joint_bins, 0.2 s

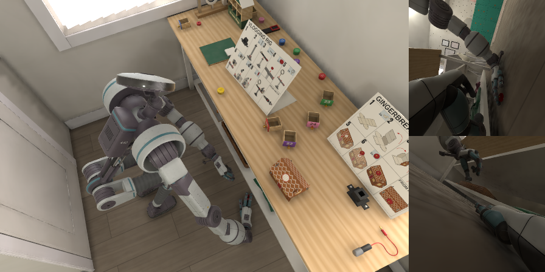R joints 50 34 -38 27 -10 67 31, 516 -440 -54, 41 38 -83, 61 56 56, 26, tips 72 128 92, 38 177 119, 6 171 142. L joints 74 21 -90 83 28 10 -40, 545 -237 132, 55 -54 -64, 35 84 -41, 28, tips 24 -25 137, 24 -92 140, 9 -54 92. Torso joints 69. Base. Camera 91 -842 1915, 22 48 -85, 84 -54 -9

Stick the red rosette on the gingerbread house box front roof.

128 129 124 128 124 132 126 55 128 128 128 128 128 128 128 128 128 127 130 130 131 130 122 129 41 128 126 127 128 130 126 128 128 126 128 128 128 128
